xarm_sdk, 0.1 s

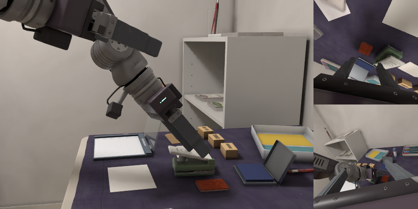R 476 -109 298, 72 62 -30, 60 -78 -18, 110. L 619 -11 80, 64 -6 -77, -12 98 -18, 65. Camera 454 -614 297, 14 97 -20, 99 -14 -1
right.set_servo_cartesian([476.0, -109.1, 298.2, -149.9, -69.4, 9.1])
right.set_gripper_position(850)
left.set_servo_cartesian([619.4, -10.9, 80.1, -167.1, 37.8, -165.2])
left.set_gripper_position(503)

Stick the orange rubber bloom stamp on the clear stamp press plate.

right.set_servo_cartesian([476.2, -109.9, 298.1, -149.8, -69.5, 9.1])
left.set_servo_cartesian([625.2, -26.5, 63.9, -176.5, 47.8, -176.2])
